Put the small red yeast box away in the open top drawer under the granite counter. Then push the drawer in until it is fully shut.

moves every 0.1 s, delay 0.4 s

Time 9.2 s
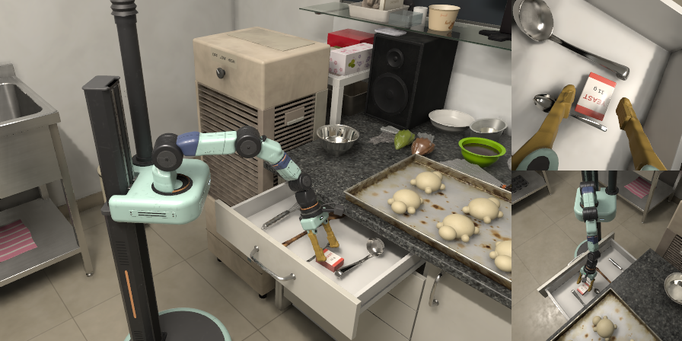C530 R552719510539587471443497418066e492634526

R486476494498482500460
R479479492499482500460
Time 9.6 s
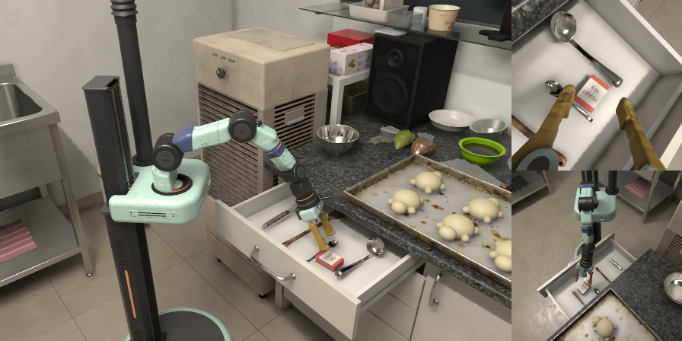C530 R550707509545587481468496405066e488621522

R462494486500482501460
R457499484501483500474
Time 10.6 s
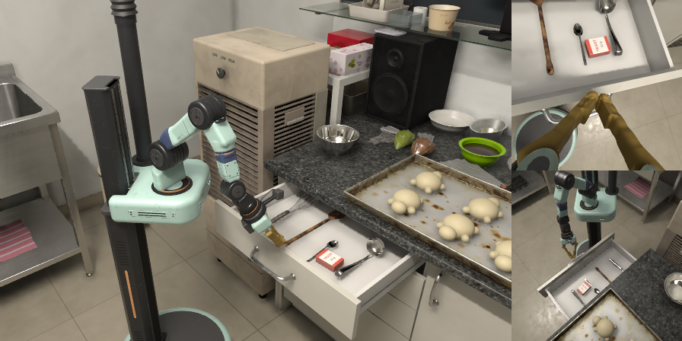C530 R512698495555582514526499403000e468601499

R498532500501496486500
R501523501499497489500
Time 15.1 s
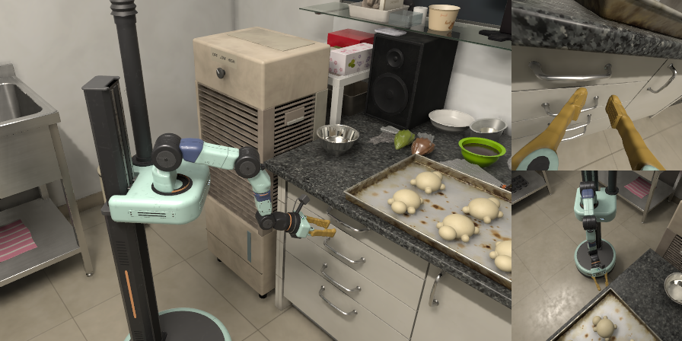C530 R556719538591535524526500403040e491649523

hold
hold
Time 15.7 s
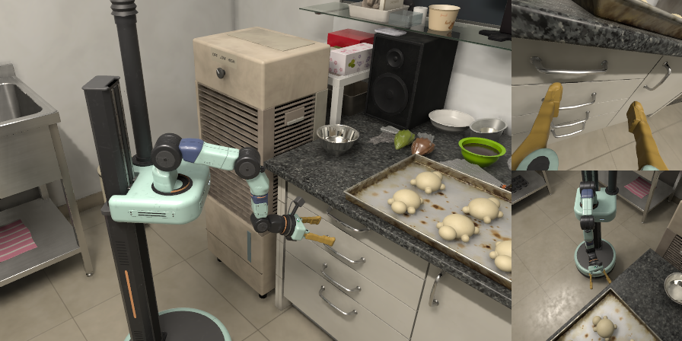C530 R553719535591534524526500403100e491648521

hold
hold
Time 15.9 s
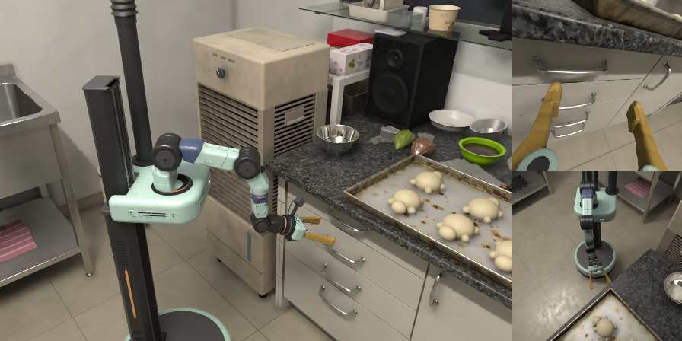C530 R553719535591534524526500403100e491648521

hold
hold
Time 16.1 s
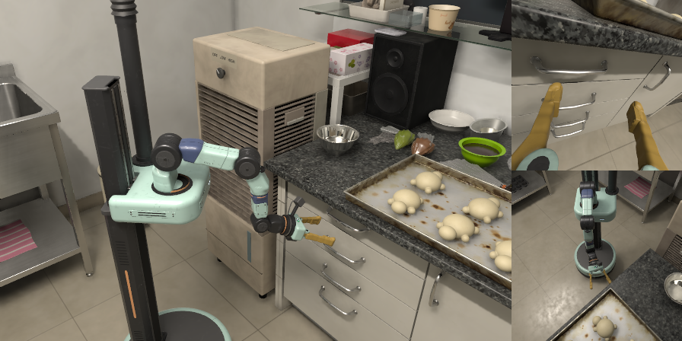C530 R553719535591534524526500403100e491648521

hold
hold
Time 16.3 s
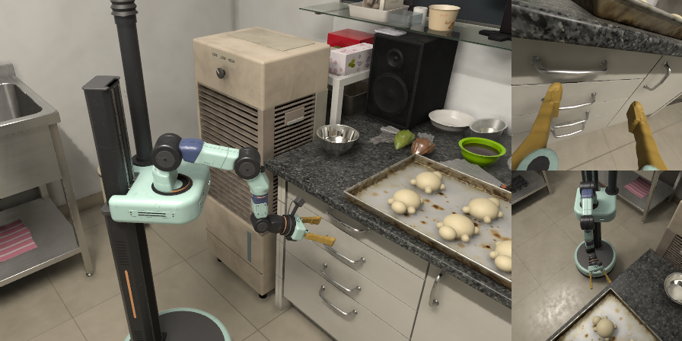C530 R553719535591534524526500403100e491648521

done
